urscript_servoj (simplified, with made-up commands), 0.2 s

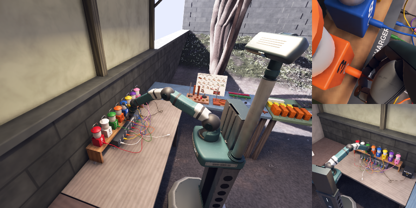R joints 28 64 62 34 91, 714 -317 900, 54 39 -74, -20 -80 -57, 0, tips 17 38 105, 19 53 105, 6 44 68. Torso joints 688. Base. Camera 375 784 1752, 4 -86 -51, -100 -6 2
servoj([0.4968, 1.1155, 1.0748, 0.5897, 1.5858])
rq_move(255)
set_thumb([0.017, 0.038, 0.105])
set_index([0.019, 0.053, 0.105])
set_middle([0.006, 0.044, 0.068])
set_torso([0.688])
set_base([0.000, 0.000, 0.0000])

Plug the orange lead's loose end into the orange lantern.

servoj([0.4955, 1.1230, 1.0533, 0.6021, 1.5872])
rq_move(228)
set_thumb([0.017, 0.028, 0.107])
set_index([0.017, 0.066, 0.108])
set_middle([0.007, 0.045, 0.071])
